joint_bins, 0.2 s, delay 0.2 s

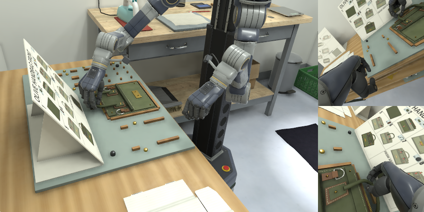R joints 25 49 -62 82 31 -68 19, 594 -74 38, 3 0 -100, 94 35 3, 14, tips 15 32 124, 23 61 125, 7 61 126, -10 40 65, -21 39 59. L joints 40 15 -17 121 27 -102 -24, 418 272 75, 0 0 -100, -97 26 0, 10, tips 18 -29 107, 17 -65 108, 7 -43 74, -10 -40 66, -21 -39 60. Torso joints 553. Base. Camera 1077 736 640, -60 -58 -55, -72 70 4

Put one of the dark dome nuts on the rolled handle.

126 134 132 132 132 119 129 39 128 128 128 128 128 128 128 128 128 128 128 128 128 128 128 128 128 128 128 128 128 128 28 128 128 128 128 128 128 128 128 128 128 128 128 128 128 128 128 128 128 128
